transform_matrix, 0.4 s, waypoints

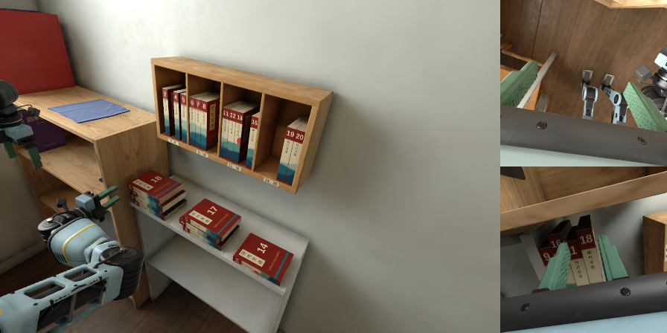R 622 29 84, 100 -2 0, 0 0 100, 36. L 505 249 222, 0 0 -100, 0 -100 0, 110. Base. Camera 128 -628 685, 82 25 -52, 36 -93 12
right matrix: 0.022 0.002 1.000 0.622 1.000 0.003 -0.022 0.029 -0.003 1.000 -0.002 0.084; gripper: 0.036
left matrix: 1.000 0.000 0.000 0.505 0.000 -1.000 0.000 0.249 0.000 0.000 -1.000 0.222; gripper: 0.110
base: 0.000 0.000 0.000

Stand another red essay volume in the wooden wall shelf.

right matrix: -0.035 0.008 0.999 0.694 0.999 -0.007 0.035 0.028 0.007 1.000 -0.008 0.087
